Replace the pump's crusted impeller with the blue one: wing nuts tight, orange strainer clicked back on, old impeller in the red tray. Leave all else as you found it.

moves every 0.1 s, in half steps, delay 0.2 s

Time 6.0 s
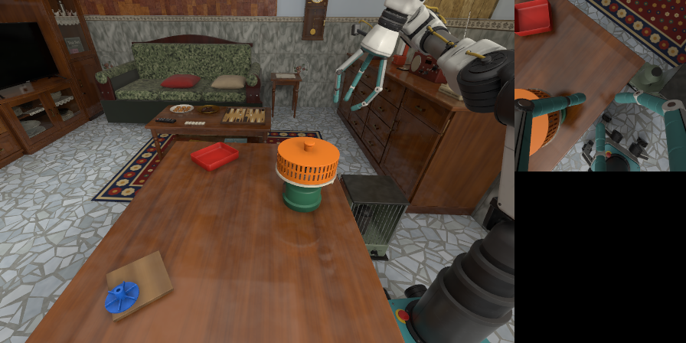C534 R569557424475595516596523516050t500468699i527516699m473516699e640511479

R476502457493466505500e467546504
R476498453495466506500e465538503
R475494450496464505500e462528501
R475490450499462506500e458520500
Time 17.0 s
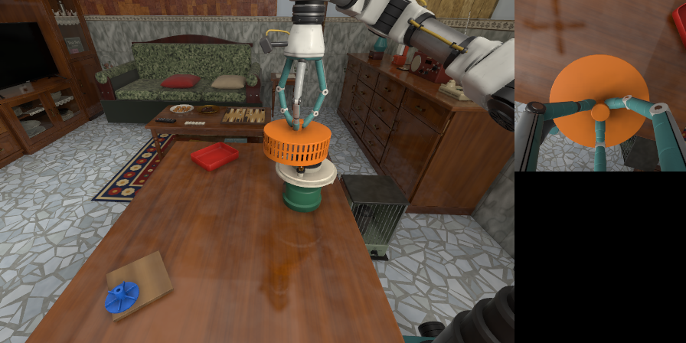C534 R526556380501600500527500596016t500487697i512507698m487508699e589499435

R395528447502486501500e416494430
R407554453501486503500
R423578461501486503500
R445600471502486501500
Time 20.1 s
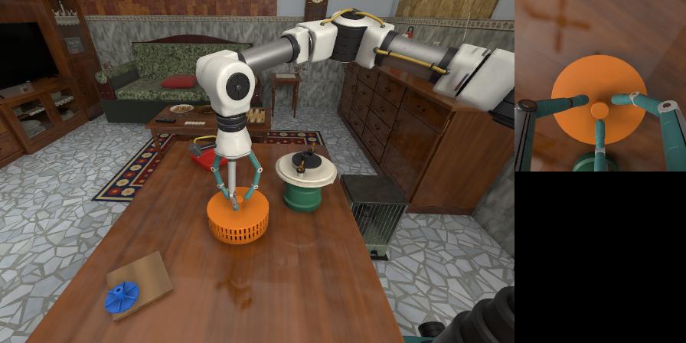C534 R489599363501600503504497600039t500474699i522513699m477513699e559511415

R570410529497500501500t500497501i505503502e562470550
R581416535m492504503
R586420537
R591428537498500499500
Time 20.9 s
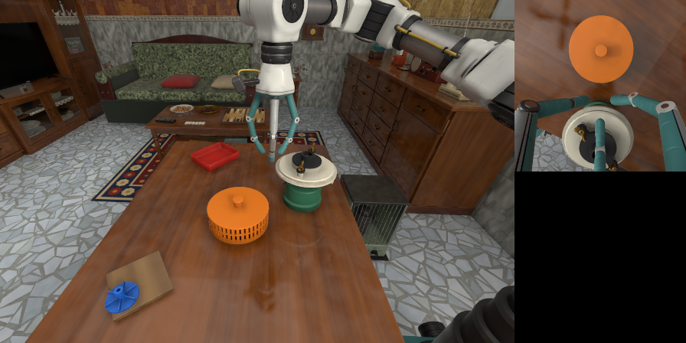C534 R511571373499600501504499600036t500476699i521512700m479512700e581502431

R543512516e538514523
R518518504
hold
R504500497
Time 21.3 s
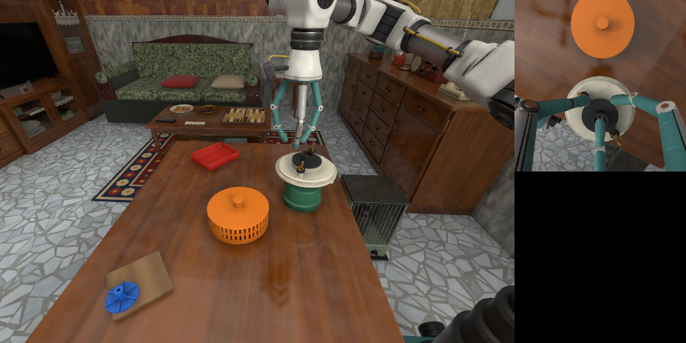C534 R526567380500600500505500600036t500476699i521512700m479512700e592505438

hold
hold
R508506479500492500500t500502500i497498500m503498500
R516516461500486500500t500505500i495497500m505497500
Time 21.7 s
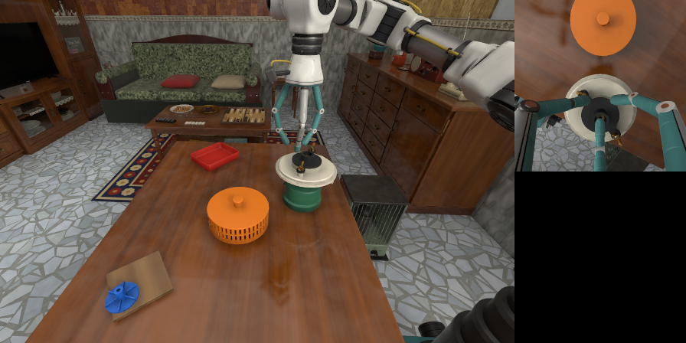C534 R526569380500600500505500600036t500476699i521512700m479512700e592505438

R522530446500476500500m505497500
R522540446499474502500t500505500i495497500m505497500
R516544463500478500500t500501500i499499500m501500500
R509540482500480500500t500505498i492496497m508496497
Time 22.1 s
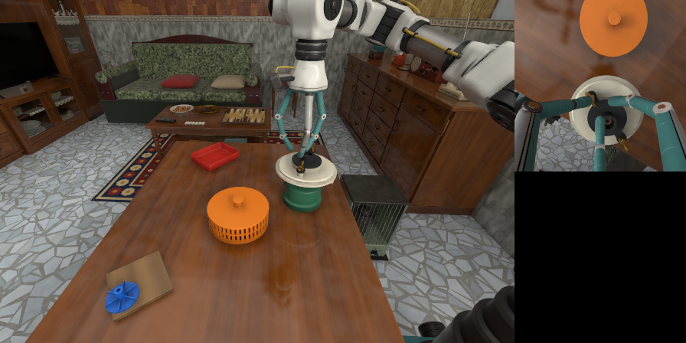C534 R528571375500600500497500600026t500480699i517510700m483509700e591505438

R505526494500458500500t500502500i499499500m501499500
R505512498498430499500t500505499i493496498m507496498e507512508
R507502499500408500500t500511497i486492495m514492495e509510509
R508498502500398500500t500499501i502501501m498501501
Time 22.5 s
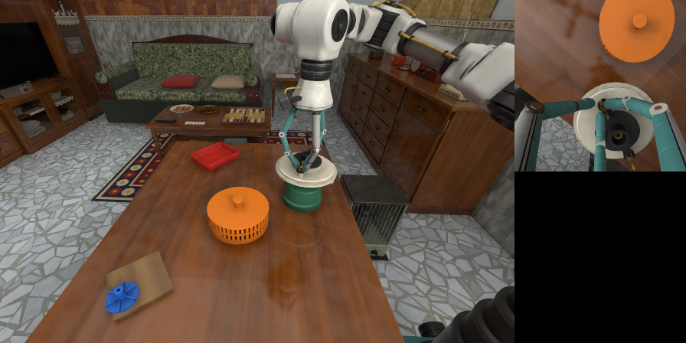C534 R530579370500600500481500598014t500485698i511506698m489506698e588507437

R508498502500396500500i504502501m495504502
R508498502500396500500m494505502e511514510
R507498503500396500500e510510507
R505498504500404500500t500497500i503501501m495505501
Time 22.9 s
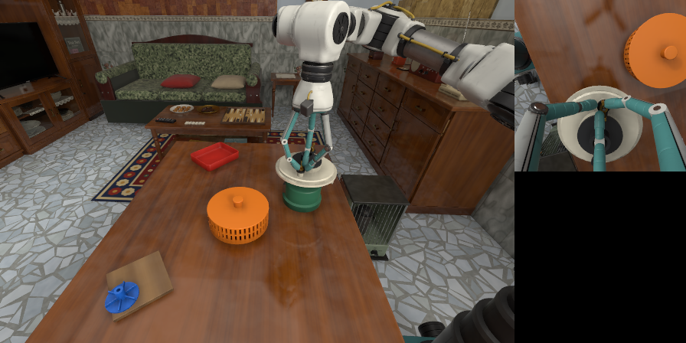C534 R531579371500600500429500571015t500486699i512508699m489505699e589509438

R504496502500446500500t500492500i509504500m491508500
R502498501500492500500t500492500i510505500m490508500
R498498499500514500500i506503500m492507500
R495498497500506500500i500500499m499501500
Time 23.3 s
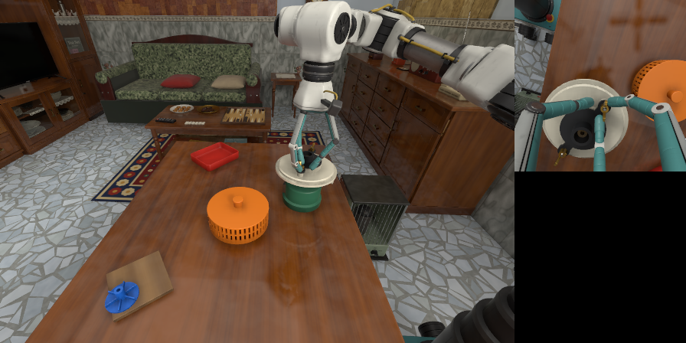C534 R532579372500600500403500524027t500481700i518510700m482510700e590510439

R492498498500466500500i498499500m503498500
R492498498502432501500m504497500
R496498500502432501500e500502500
R498498499500456500500
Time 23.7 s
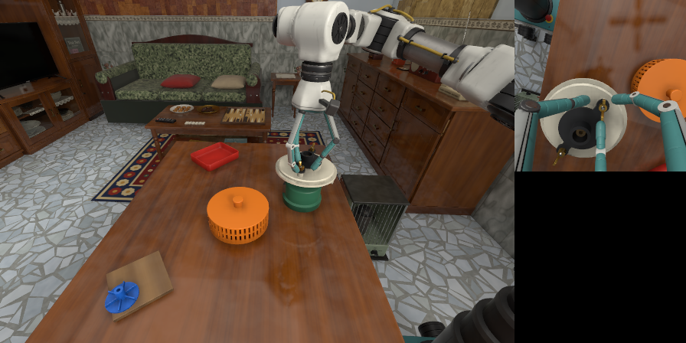C534 R531579372500600499403500523039t500476700i522513699m477515700e590511439

hold
R501498498500494500500
hold
hold
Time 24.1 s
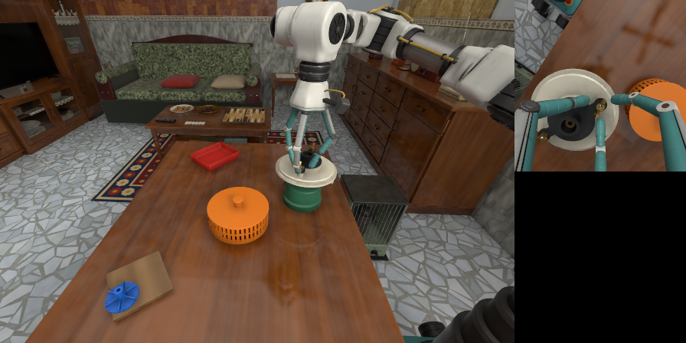C534 R530579372500600500400500492037t500476700i522512700m479513700e589511438

hold
R491498505
R480498510500498500500
R470498516
R468498516
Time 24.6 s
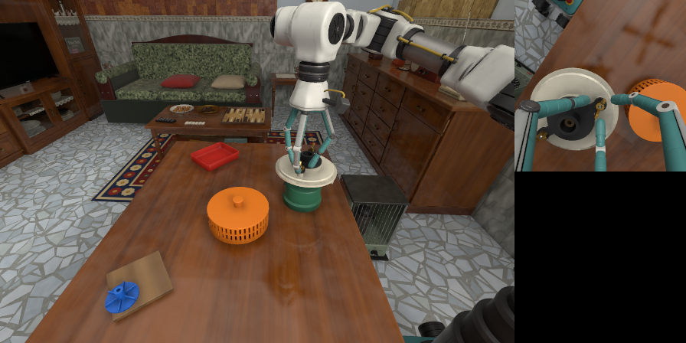C534 R530579372500600500400500491037t500476700i522512700m479513700e589511438

R467498508502498501500
R468498498502496501500
R468496483
R475496473t500503499
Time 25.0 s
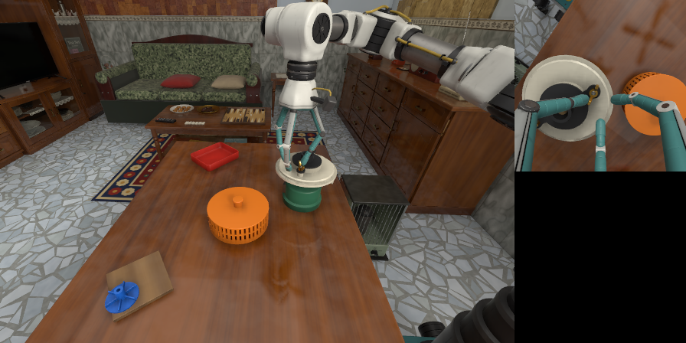C534 R524580376500600500401500490038t500474700i522512700m479513700e587511438

R489496463500498500500t500504499
R502498459500496500500
R516498463
R528498469
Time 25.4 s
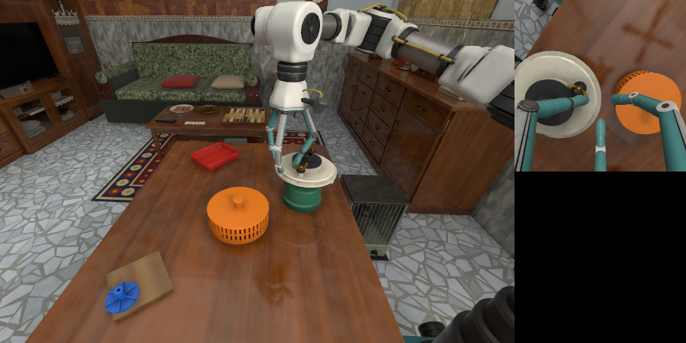C534 R519579372500600500401500488037t500475699i522512700m479513700e582510434

R536496482499498502500
R540496495t500498501e526500515
R535498510500496500500t500497501
R530498521t500495501
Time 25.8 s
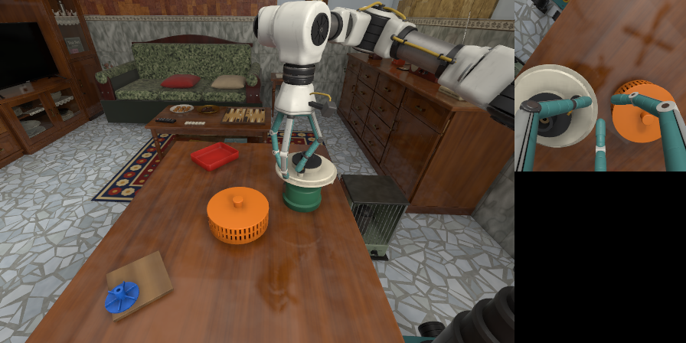C534 R522579367500600500401500486034t500479699i522512700m479513700e581509434

R516498530
R505498536500498500500t500495501
R489498532
R479498525500496500500
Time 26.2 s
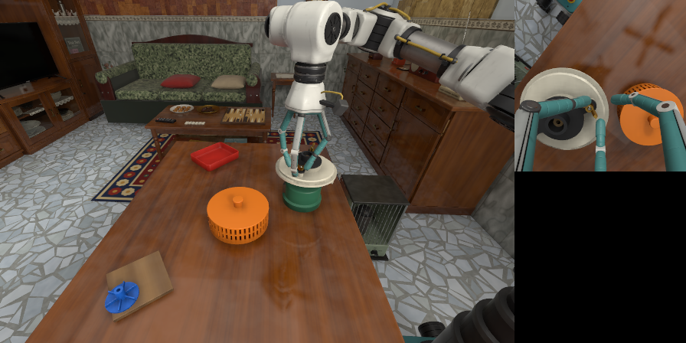C534 R527579370500600500401500484036t500477699i522512700m479513700e586510437

R470498512
R465498499t500502500
R468496484502496501500t500503499
R473496474t500505499
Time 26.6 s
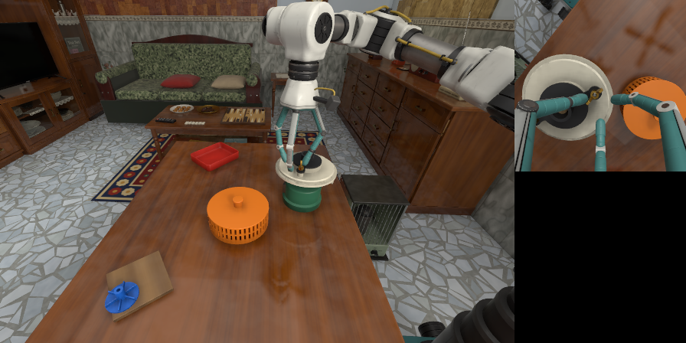C534 R524579375500600499402500483039t500471700i522512700m479513700e587511438

R486496464
R499496460500498500500t500506499
R514496462500496500500t500504499
R526496468e501492498
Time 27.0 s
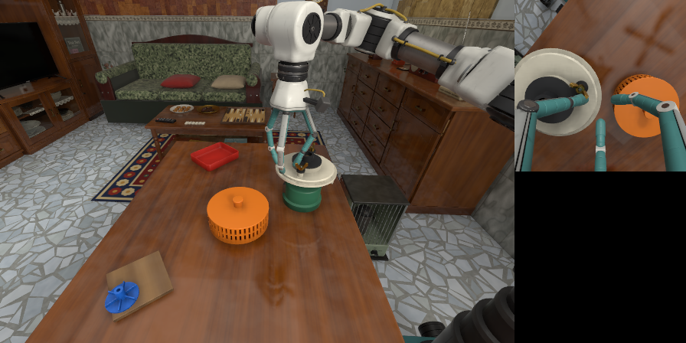C534 R520579373500600500402500481038t500473700i522512700m479513700e582510434

R534498481
R539498492500498500500t500498500
R536498508
R531498519500496500500t500496501
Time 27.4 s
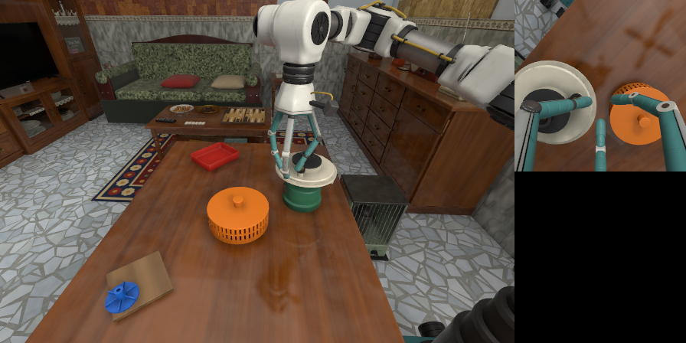C534 R522579367500600500402500479034t500480699i522512700m479513700e581508433

R519496529t500495501
R508496533t500494502
R491498531500498500500
R480498528500496500500
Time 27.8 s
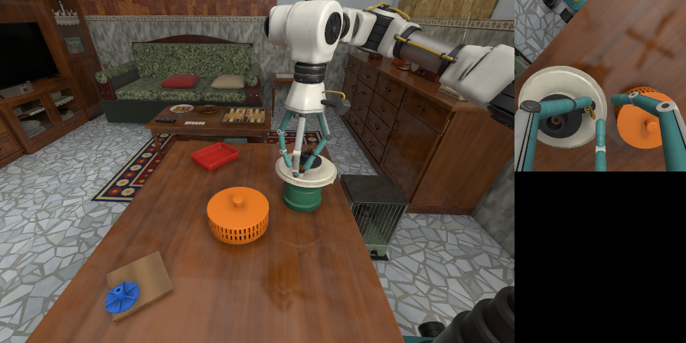C534 R527579369500600500403500477034t500479699i522512700m479513700e585510436

R468498516
R465498503t500501499
R467498486500498500500t500503499
R473498474500496500500
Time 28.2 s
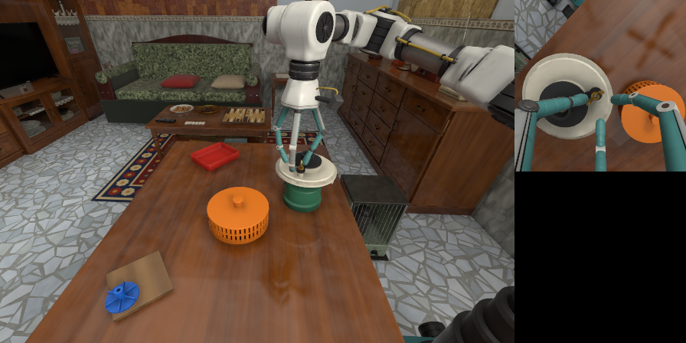C534 R525579375500600500403500476039t500472701i522512700m479513700e587511437

R484496464t500505499
R497496461t500506499
R512496461501498503500t500505499e491490491
R525496467500496500500t500503499
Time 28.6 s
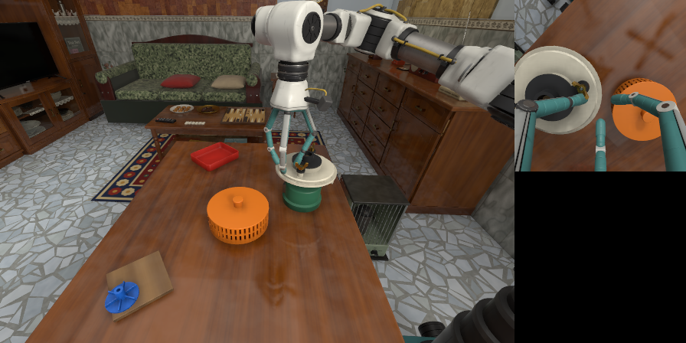C534 R519579372501600500403501474038t500473700i522512700m479513700e582510434

R535496479500496500500
R538498490t500499500
R537498507500498500500t500497501
R533498518500498500500t500496502
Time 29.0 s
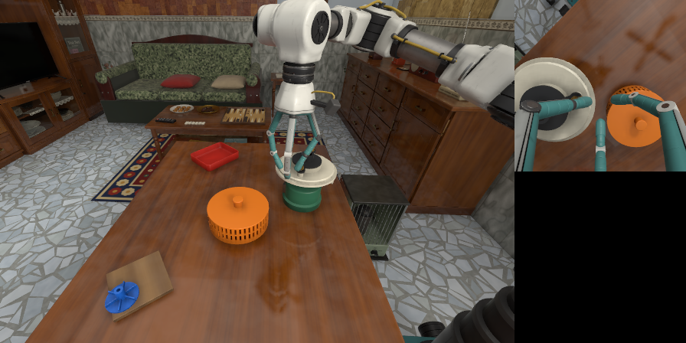C534 R521579367500600500404500472034t500479698i522512700m479513700e580508433

R522498528t500495502
R508498533500498500500t500495501
R493498532500496500500
R482498529t500497500
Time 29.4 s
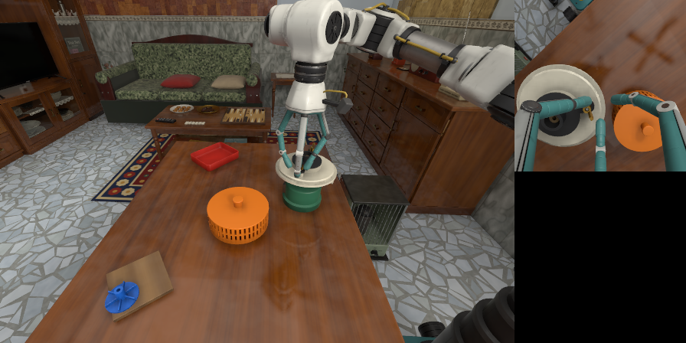C534 R527579369500600500404500471035t500478699i522512700m479513700e585510436

R472498517
R466498506502498501500
R466498488502496501500t500502500
R472496475t500503500e475488483
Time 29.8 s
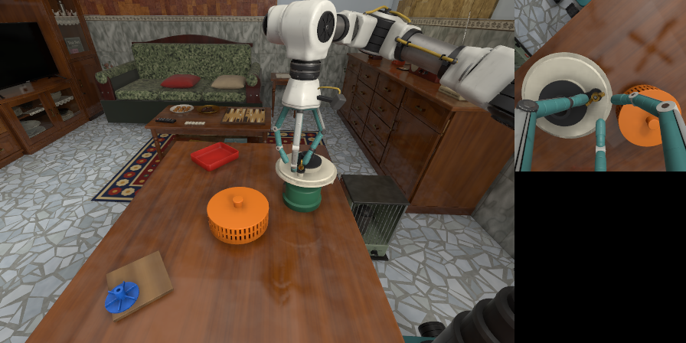C534 R526579374500600500405500469039t500473700i522512700m479513700e587512438

R482496464500496500500t500505499
R494496462t500506499
R509498462500498500500
R523498467500498500500t500503500
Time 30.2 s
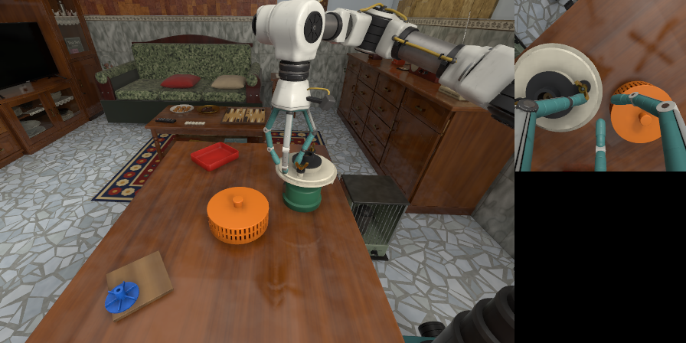C534 R520579371500600500406500467039t500472700i522512700m479513700e582510434

R534496476499498502500t500501500
R539496488499496502500
R538496505t500498500
R532498516500498500500t500497500
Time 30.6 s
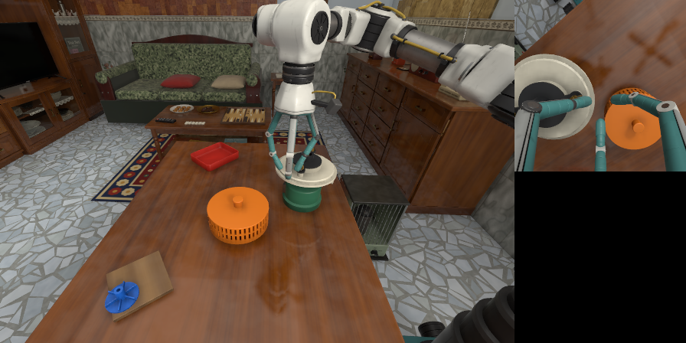C534 R522579366500600500406500466034t500479699i522512700m479513700e580509433

R519498525501498498500t500496501
R509498531501498498500t500495501
R512502526t500495501
R520508519
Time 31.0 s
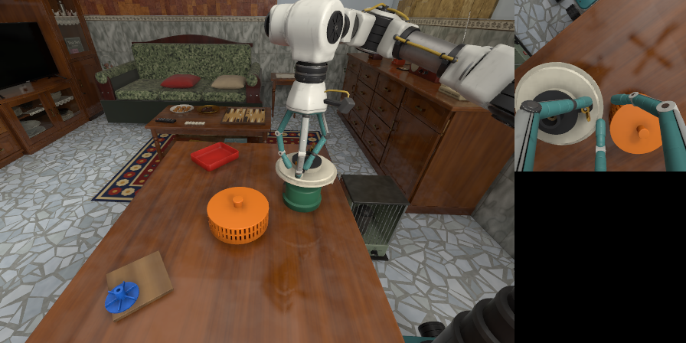C534 R527579368500600500407500464034t500479699i522512700m479513700e584510436

R518506509
hold
Rt500501500
R502498496
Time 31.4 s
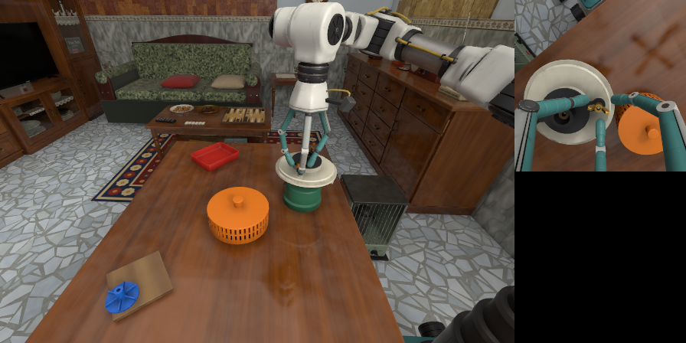C534 R529580372500600500407500464037t500474700i522512700m479513700e588512438

hold
R503498499500502500500
R503498499500514500500
R503498499500534500500e506494501
R502498496499562502500
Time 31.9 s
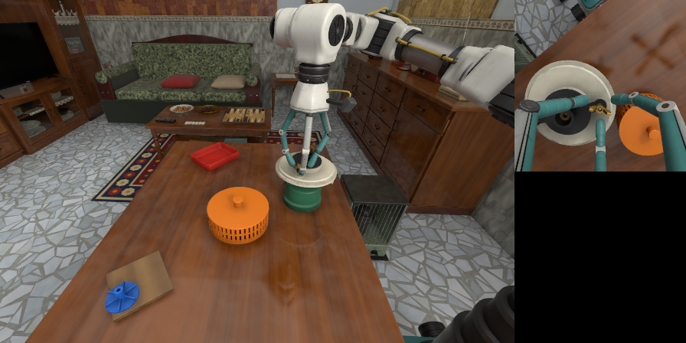C534 R530580372500600500407500464037t500475700i522512700m479513700e588512438

R502496496499588502500
R502496496500604500500
R503498499500608500500e504496500
R501498498500610500500
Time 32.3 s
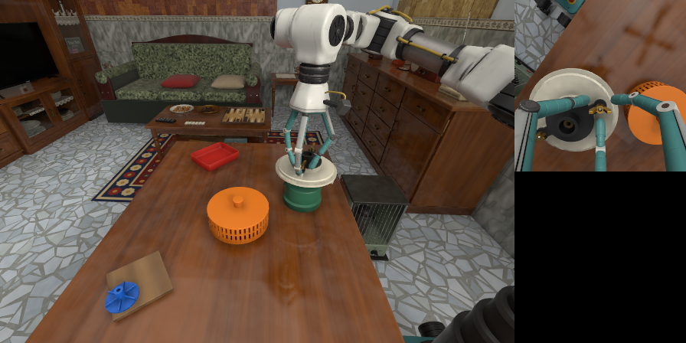C534 R530580372500600500401500488037t500475700i522512700m479513700e589511439

R503498499500604500500
R503496499500574500500
hold
R502498496
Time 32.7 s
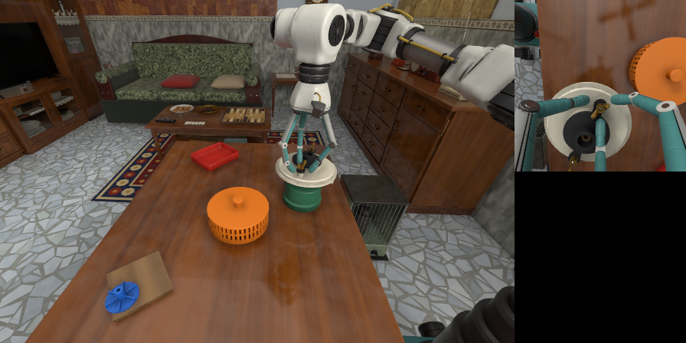C534 R530580372500600500418500558037t500475700i522512700m479513700e589510438

Rt500503500i497498500m503498500
Rt500505500i495497500m505497500
Rt500505500i495497500m505497500
Rt500505500i495497500m505497500
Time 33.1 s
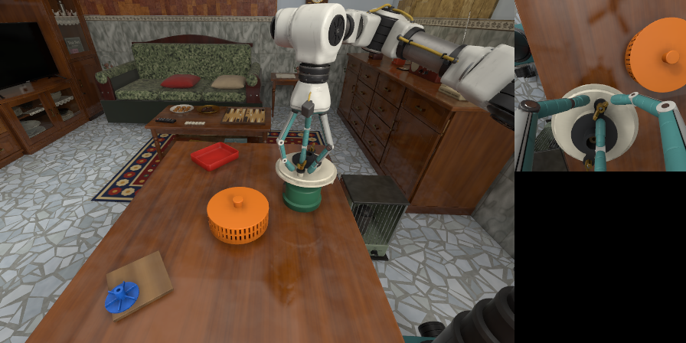C534 R530580372500600500429500570035t500476700i521512700m480512700e589510438

Rt500505500i495497500m505497500
Rt500505500i495497500m505497500
Rt500505500i499499500m505497500
Rt500505500i500500499m505497500
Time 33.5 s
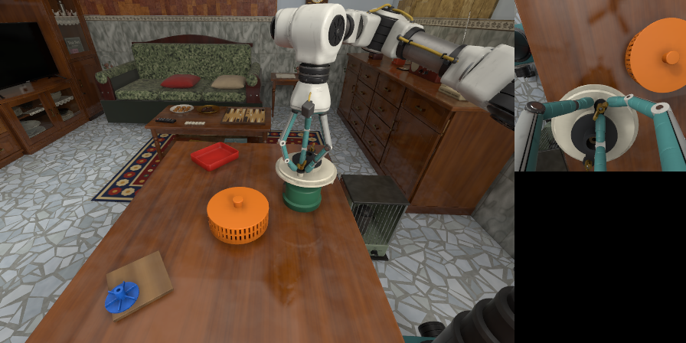C534 R530580372500600500429500570021t500483700i515509700m486508700e589510438

Rt500505500i500500499m501499500
Rt500505500
Rt500503499i494497499m505496498
Rt500506497i489493496m511492495
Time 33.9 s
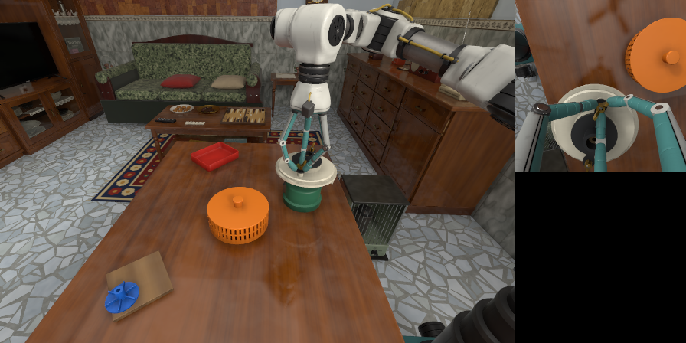C534 R530580372500600500429500570014t500489700i515509700m490507700e589510438

R501498498502492501500t500509496i486491495m515490494
R501496498500454500500m514491494e505498503
R502496496500412500500t500510496i494493497
R502496496500380500500i496492497m513493495
R502496496500376500500
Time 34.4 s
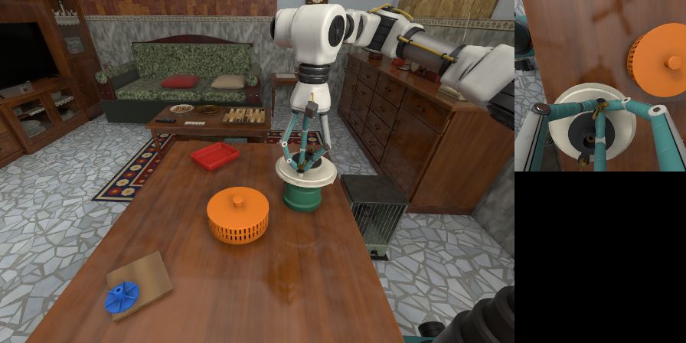C534 R530580372500600500419500559008t500490699i508508699m492505699e589510438

R502496496500410500500t500509497i496490497m512493495
hold
R503496495i494491497m510491495
hold
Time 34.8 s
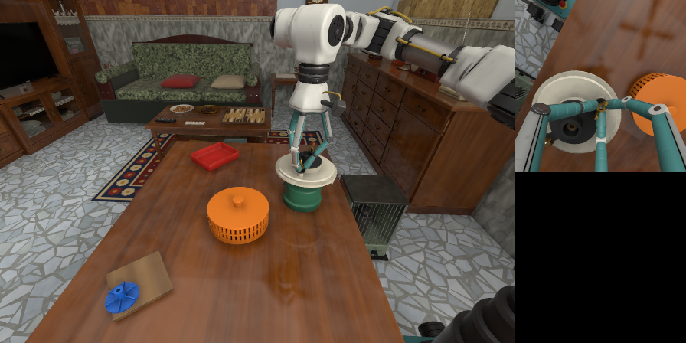C534 R530580373500600500400500502008t500490699i510507699m493506699e589512439

hold
R503494495
R503490495t500508497i495492498m509491496
R503486495e504494500
R503484495i496492498m508491496
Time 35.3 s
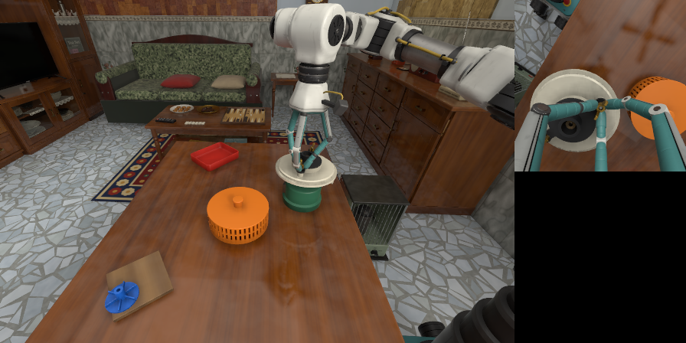C534 R530580373500600500400500495008t500490699i510507699m493506699e589512438

R503484495
Rm507492496
Ri495494498m506492497
hold
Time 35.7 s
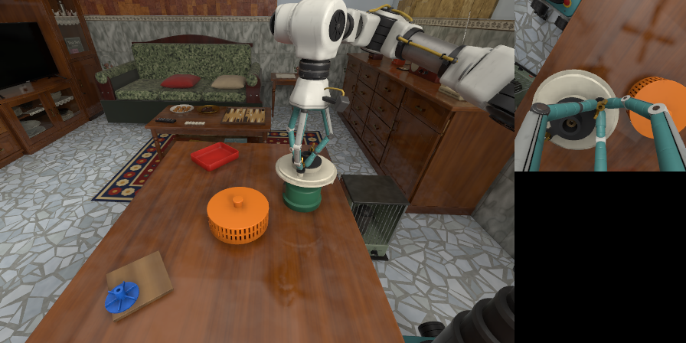C534 R530578372500600500400500495008t500489699i511506699m494505699e589510438

hold
R501482480500510500500
R498470459500526500500
R494478430502562501500i495494497m504492497
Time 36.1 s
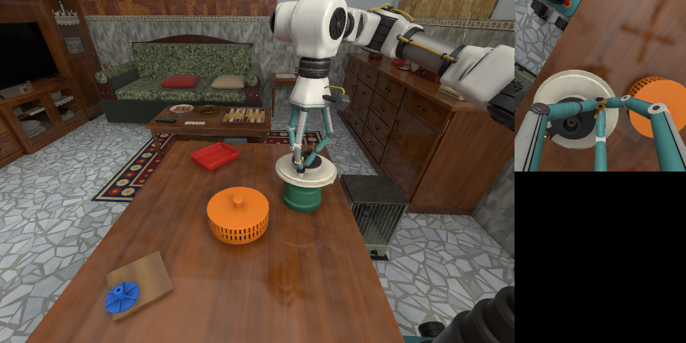C534 R530578372500600500400500496008t500489699i512506699m494504699e589510438

R492502412502596501500e447466459
R490530411499620502500e446474456
R492546420499628502500e450486460
R494560435499630502500i496494498e458496468
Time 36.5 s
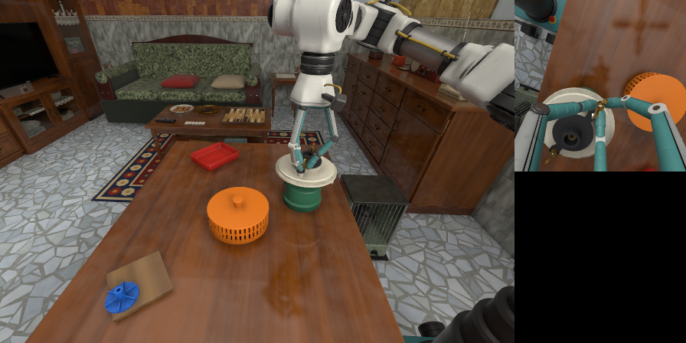C534 R529575362500600500404500527008t500489699i511506699m494504699e582506433

R496570445499632502500e459502469
R496574454499632502500e464508474
R499580462497632501500e467512475
R497586470497630501500e470516479
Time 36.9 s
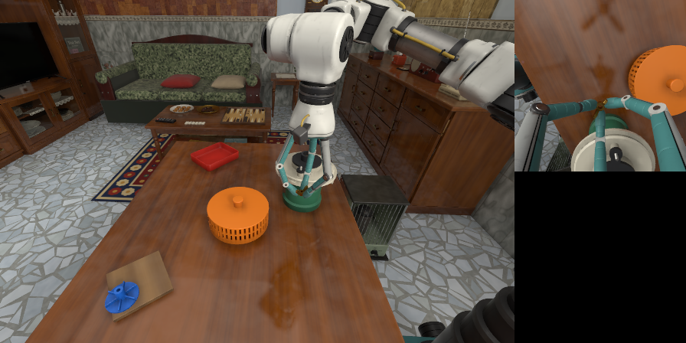C534 R527583351500600501443500582008t500489699i511506699m494504699e572503425

R499592475499626502500e468520478
R500596482499606502500e469530481
R502596487499580502500e469532485
R502578492499546502500e481534493
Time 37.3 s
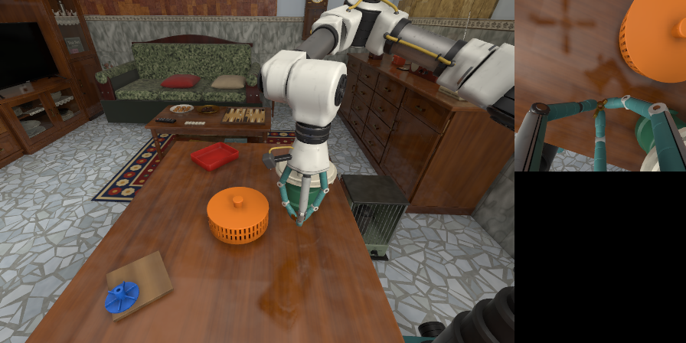C534 R526600344500600500528500596008t500489699i511506699m494504699e566505420

R502552496e488526497
R501524498
Rt500507498i497495499m503494499
R503502499500500500500t500503499i499498499m501498499
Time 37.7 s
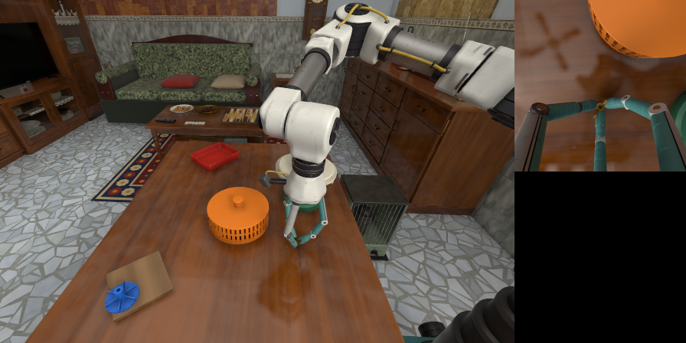C534 R526614343500600500560500580008t500489699i511506699m494504699e561510417

R501498498t500499500i501500500m499500500
Rt500499500i501501500m499501500
Rt500498500i502501500m498501500
Rt500498500i503501500m498501500
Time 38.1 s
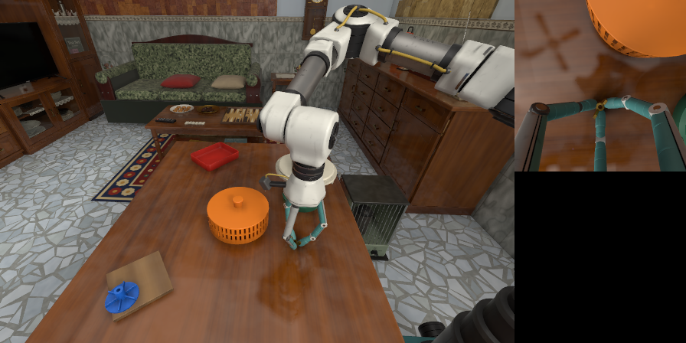C534 R526617343500600500561500579010t500488699i512506699m493505699e561510417

Rt500494500i505503500m493503500
Rt500493500i506504500m491505500
Ri504503500m492504500
hold
